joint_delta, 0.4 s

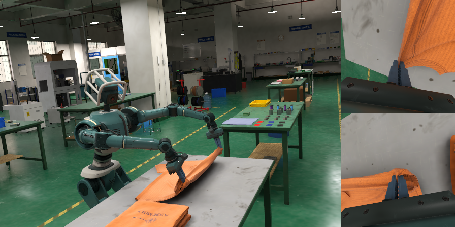R joints 96 36 -107 67 -75 57 26, 640 -210 917, 30 25 -92, 7 -97 -24, 4. L joints 98 47 -110 63 97 -64 105, 627 391 914, 29 1 -96, -96 0 -29, 3. Torso joints 360. Base. Camera 1319 -1560 1512, -46 87 -16, 89 46 -9

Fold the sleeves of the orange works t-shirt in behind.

R453471489455436387503498 L442482509468469602503501
